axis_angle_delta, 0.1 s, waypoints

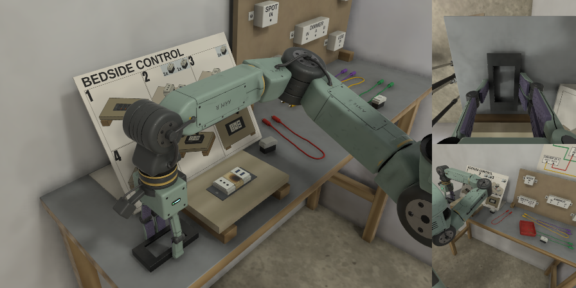R 492 396 20, 0 0 -100, 97 24 0, 55. Base. Camera 37 556 546, 72 -43 -55, -51 -86 0

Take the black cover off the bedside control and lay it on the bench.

position: 0.0 0.0 0.0; rotation: 0.28 -0.84 0.46 0.1; gripper: 7.0
base: 0.0 0.0 0.0
